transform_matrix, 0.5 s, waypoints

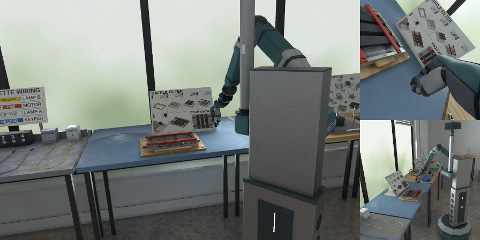R 246 541 112, 0 0 -100, 35 94 0, 12, tips 15 29 124, 15 67 125, 7 44 63. Base. Camera -1007 -352 573, 70 66 -27, 67 -74 -6
matrix: -0.938 0.346 0.004 0.246 0.346 0.938 0.000 0.541 -0.003 0.001 -1.000 0.112; gripper: 0.012; thumb: 0.015 0.029 0.124; index: 0.015 0.067 0.125; middle: 0.007 0.044 0.063
base: 0.000 0.000 0.000

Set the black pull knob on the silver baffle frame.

matrix: -0.984 0.177 0.001 0.156 0.177 0.984 0.007 0.613 0.000 0.007 -1.000 0.109; gripper: 0.000; thumb: 0.016 0.038 0.122; index: 0.016 0.058 0.123
